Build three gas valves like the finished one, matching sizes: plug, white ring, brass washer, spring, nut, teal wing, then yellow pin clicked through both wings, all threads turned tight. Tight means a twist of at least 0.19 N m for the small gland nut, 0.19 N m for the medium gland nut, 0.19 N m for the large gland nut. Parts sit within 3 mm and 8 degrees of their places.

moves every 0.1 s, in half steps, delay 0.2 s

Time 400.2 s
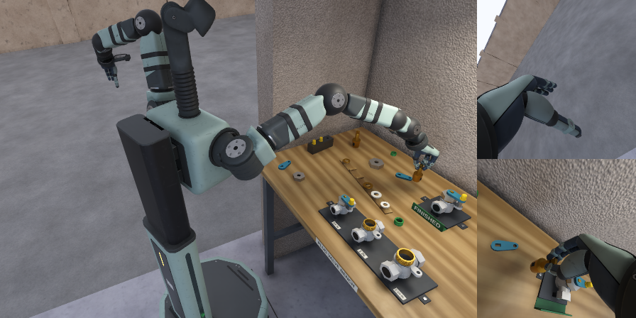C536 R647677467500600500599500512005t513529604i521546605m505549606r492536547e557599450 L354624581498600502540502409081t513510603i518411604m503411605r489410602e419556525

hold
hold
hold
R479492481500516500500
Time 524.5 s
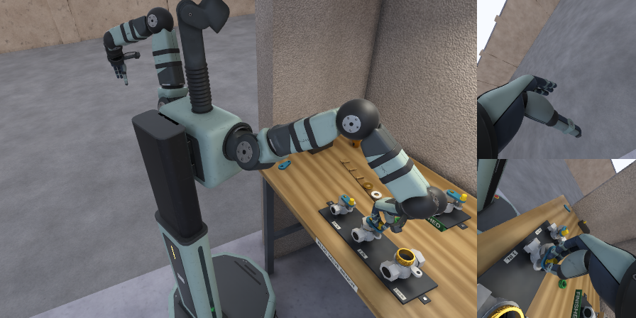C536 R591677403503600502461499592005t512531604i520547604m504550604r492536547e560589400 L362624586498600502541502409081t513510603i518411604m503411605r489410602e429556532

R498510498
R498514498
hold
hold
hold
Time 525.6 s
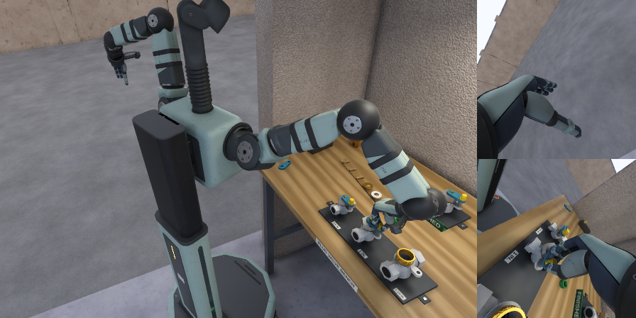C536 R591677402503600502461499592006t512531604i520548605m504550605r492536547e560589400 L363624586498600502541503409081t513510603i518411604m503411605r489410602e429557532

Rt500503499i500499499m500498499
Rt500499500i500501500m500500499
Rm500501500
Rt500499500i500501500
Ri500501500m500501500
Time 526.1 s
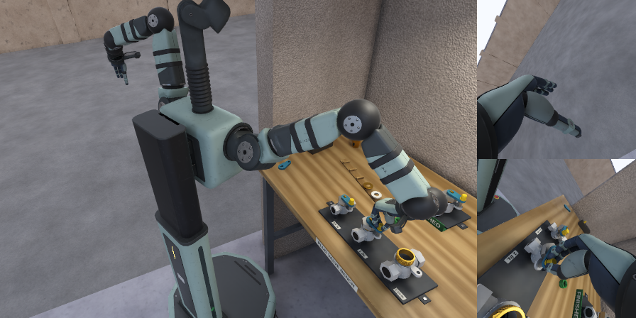C536 R591677402503600502461499592009t513529604i520549605m504551605r492536547e560588400 L363624586498600502541503409081t513510603i518411604m503411605r489410602e429556532

Rt500497500i500503500m500503500
Rt500492500i500508501m500507500r500499502
Rt500492500i500508500m500507500r500498505
Ri500507500m501504500r500498506
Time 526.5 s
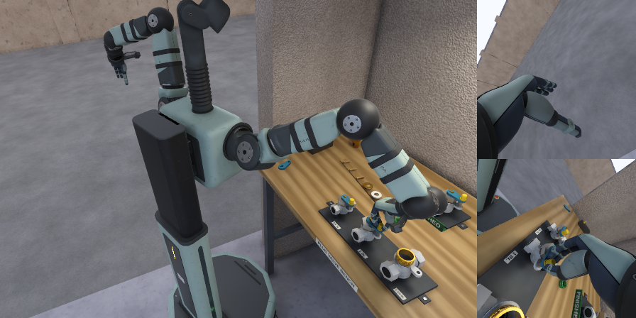C536 R591677402503600502461499592018t512524604i520554605m504556605r492535548e560588400 L363624586498600502541503409081t513510603i518411604m503411605r489410602e429556532

Rr500499505
Rr500500504
Rr500500503
hold
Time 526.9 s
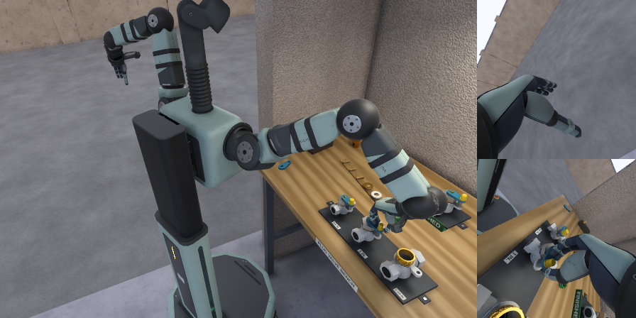C536 R591677403503600502461499592026t512520604i520559605m505559605r492534553e560588400 L362624586498600502541503409081t513510603i518411604m503411605r489410602e429556532

hold
R499468504500502500500
R501442516500504500500t500499500i500501500m500501500
R506444554500514500500
R515462593500522500500
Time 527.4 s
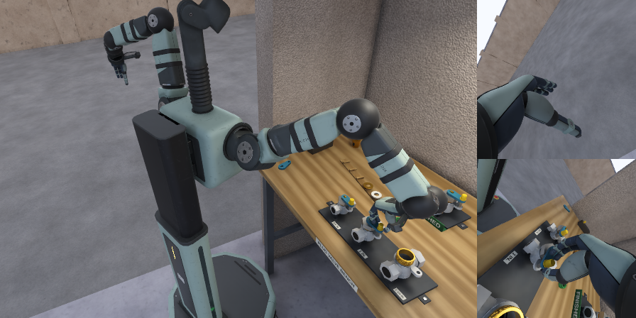C536 R592673403503600502462499593026t512520604i520559605m505559605r492534555e557585401 L363624586498600502541503409081t513510603i518411604m503411605r489410602e429556532

R520480614500528500500
R521490618500530500500
R520496616500530502500
R522498616500528502500
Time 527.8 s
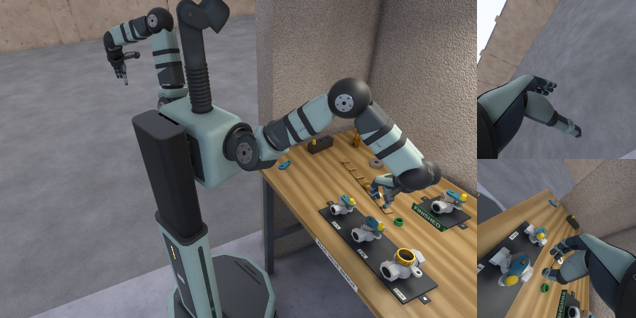C536 R595666423503600501478499598028t512519604i520560605m505559605r492534555e555576414 L362624586498600502541503409081t513510603i518411604m503411605r489410602e429556532

R520500614500528500500
R520502616502530500500
R521502618502530500500
R522504616500530500500
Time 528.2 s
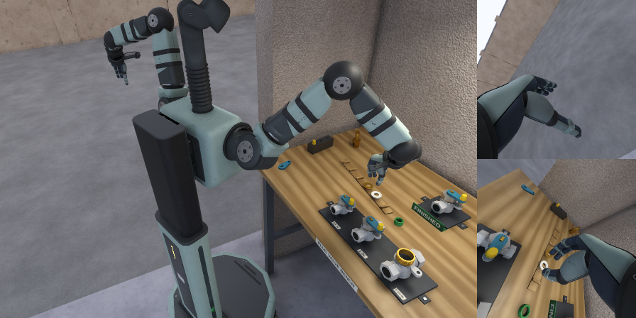C536 R600666448502600501499499600028t512519604i520560605m505560605r492534555e555573426 L362624586498600502541503409081t513510603i518411604m503411605r489410602e429556532

R522504616500530498500
R522504616500528498500
R522506616500528500500
R522508616502530500500
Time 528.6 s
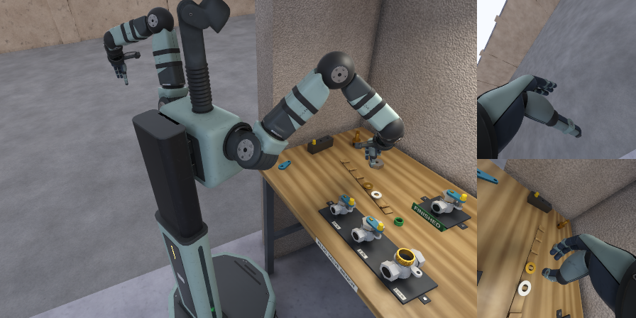C536 R605668477501600500524499597028t512519604i520560605m505560605r492534555e554573441 L362624587498600502541503409081t513510603i518411604m503411605r489410602e429556532

R524508614502530500500
R522508616500530500500
R522508616500530500500
R522510616502530498500
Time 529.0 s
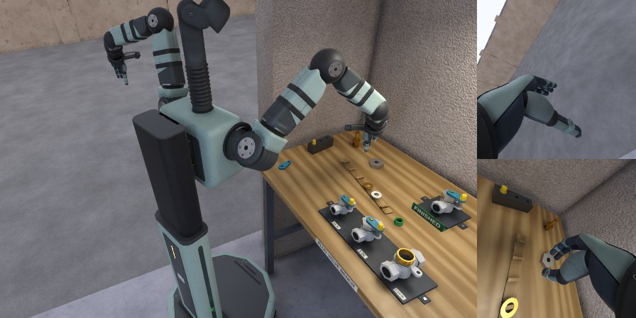C536 R610671502500600500544500590028t512519604i520560605m505560605r492534555e553577456 L362624587498600502541503409081t513510603i518411604m503411605r489410602e428556532

R522510616502530498500
R522510612500528500500
R520512602500526500500
R518512588502522500500
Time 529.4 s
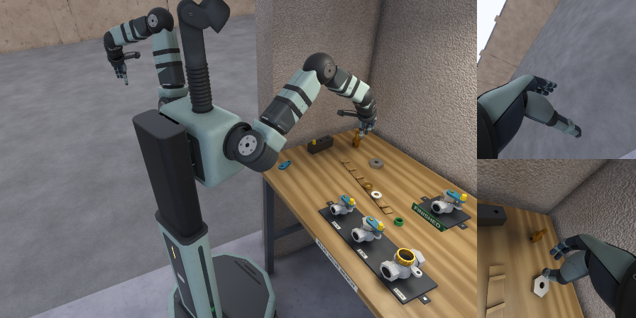C536 R613673524500600500560500580028t512519604i520560605m505560605r492534555e551587471 L362624587498600502541502409081t513510603i518411604m503411605r489410602e428556532

R513510567502518500500
R509508545500514500500
R506510527500508498500
R502514514502504498500
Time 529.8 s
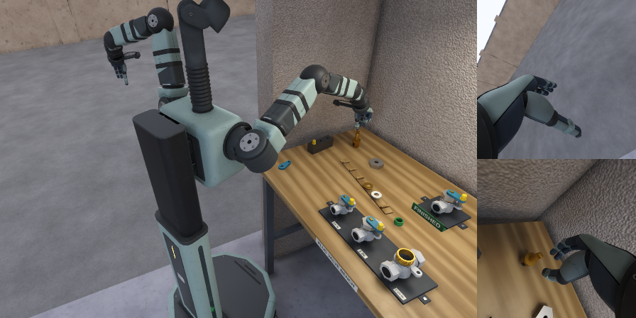C536 R617676542499600500571501570028t512519604i520560605m505560605r492534555e552598479 L362624587498600502541502409081t513510603i518411604m503411605r489410602e428556532

R501510504
hold
R501498496500500500500
hold
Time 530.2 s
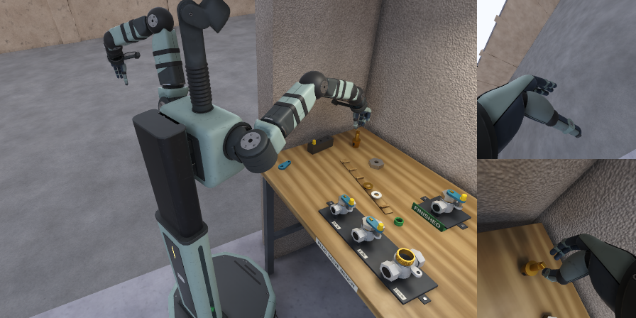C536 R617678545500600500574500568028t512519604i520560605m505560605r492534555e552602481 L362624587498600502541502409081t513510603i518411604m503411605r489410602e428556532

R499500496
hold
hold
R500498498
hold
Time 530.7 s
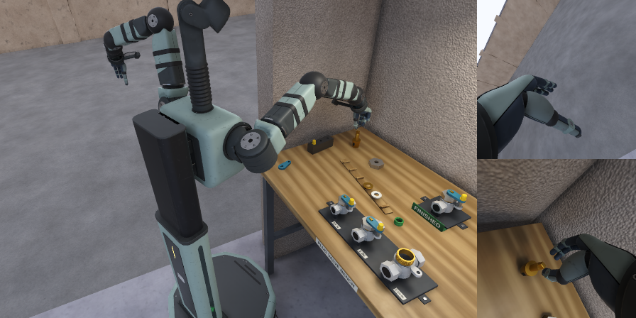C536 R617678545500600500573500568028t512519604i520560605m505560605r492534555e552602481 L362624587498600502541502409081t513510603i518411604m503411605r489410602e428556532

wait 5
R501498494
hold
hold
hold
R499512496
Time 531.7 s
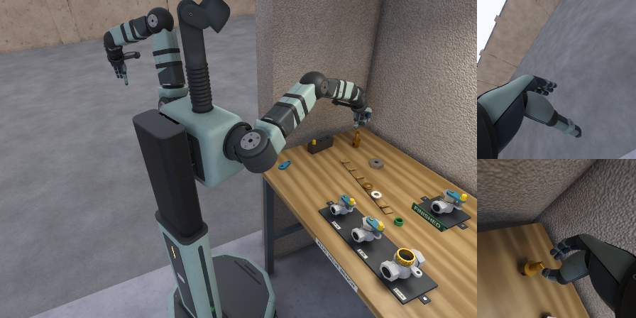C536 R618678545500600500573500568028t512519604i520560605m505560605r492534555e552602481 L362624587498600502541502409081t513510603i518411604m503411605r489410602e428556532

R499524496
R499530494
R501530496
R499530496
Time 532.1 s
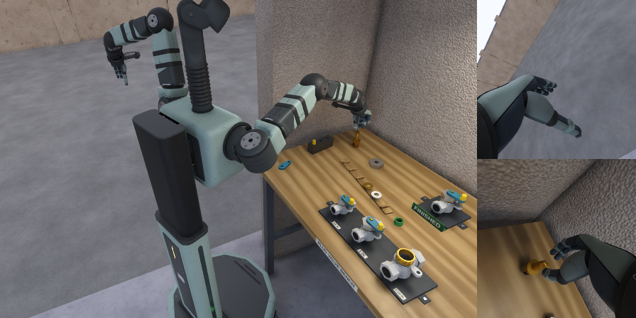C536 R618682545500600500573500568028t512519604i520560605m505560605r492534555e553604481 L362624587498600502541502409081t513510603i518411604m503411605r489410602e428556532

R499526496
R499516496
hold
hold
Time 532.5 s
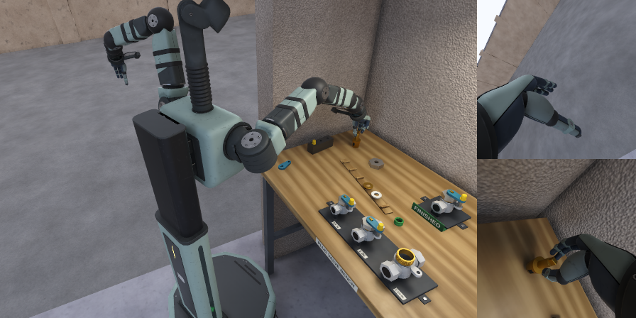C536 R618688545500600500574500568028t512519604i520560605m505560605r492534555e553607482 L362624587498600502541502409081t513510603i518411604m503411605r489410602e428556532

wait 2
R498498498
R498496498t500501500i500499500m500498500
R498496498t500505500i500496500m500495500
hold
Ri500496500m500495500
